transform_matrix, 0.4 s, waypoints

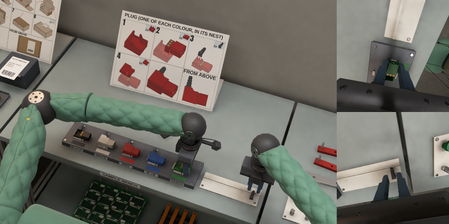R 692 -350 52, 0 0 -100, -1 -100 0, 20. L 692 -117 46, 0 0 -100, -100 1 0, 26. Base. Camera -426 -402 1532, 65 21 -73, 36 -93 5
right matrix: 1.000 -0.006 0.001 0.692 -0.006 -1.000 0.002 -0.350 0.001 -0.002 -1.000 0.052; gripper: 0.020
left matrix: -0.007 -1.000 -0.001 0.692 -1.000 0.007 -0.004 -0.117 0.004 0.000 -1.000 0.046; gripper: 0.026
base: 0.000 0.000 0.000

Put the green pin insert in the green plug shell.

left matrix: -0.007 -1.000 0.001 0.691 -1.000 0.007 -0.004 -0.115 0.004 -0.001 -1.000 0.039; gripper: 0.014
